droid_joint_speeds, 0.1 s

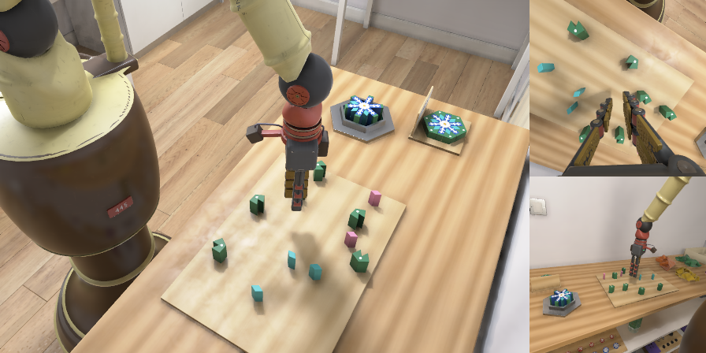R joints -26 16 35 95 2 33 -20, 505 238 103, 0 2 -100, -70 72 1, 22. Torso joints 254. Camera 855 -209 773, -47 48 -74, 71 70 1

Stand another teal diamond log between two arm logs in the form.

[0.51, -0.03, 0.02, 0.03, -0.04, -0.05, -0.52, 0.84, 0.000]
